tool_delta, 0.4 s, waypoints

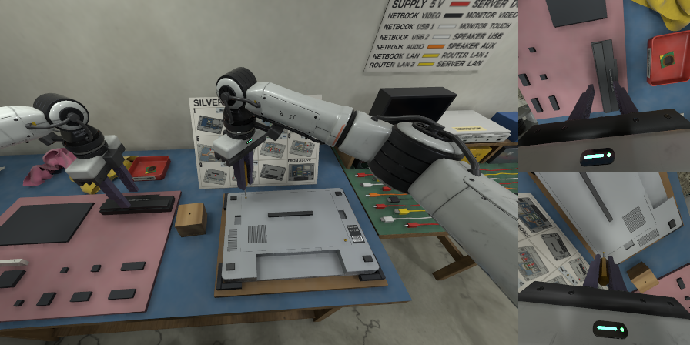R -39 396 358, 0 100 0, -64 0 -77, 17. L -377 433 338, 0 100 0, -6 0 100, 46. Base. Head 0 45. Camera 1335, 0 71 71, 100 0 0

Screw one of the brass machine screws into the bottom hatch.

R499499500500500391483 L500500500500500500500 B500500500
